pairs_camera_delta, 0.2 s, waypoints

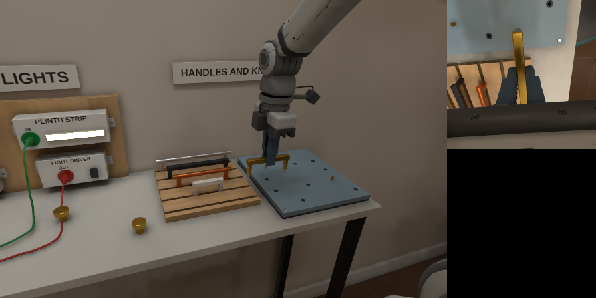R 106 21 643, -3 90 43, 33 41 -85, 11. Camera 412, 3 -90 -43

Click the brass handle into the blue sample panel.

position x=+49 y=-6 z=+17 rotation rx=+0.2 ry=+0.1 rz=-0.3 grip=-11
